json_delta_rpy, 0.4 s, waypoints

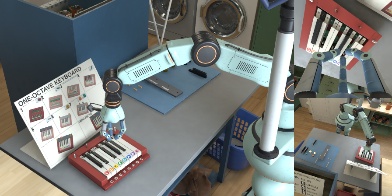R 431 521 108, 0 6 -100, 5 -100 -6, 16, tips 0 -16 147, 14 8 146, -14 8 147. Base. Camera -491 1251 1140, 57 -57 -59, -70 -71 1

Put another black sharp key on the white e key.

{"arm": {"position": {"x": 0.5, "y": 0.0, "z": -0.1}, "thumb": {"thumb_x": 0.0, "thumb_y": -0.5, "thumb_z": 0.1}, "index": {"index_x": 0.1, "index_y": 0.2, "index_z": 0.0}, "middle": {"middle_x": 0.3, "middle_y": 0.0, "middle_z": 0.2}}, "base": {"forward": 8.5, "left": -0.5, "turn_left": 0.1}}
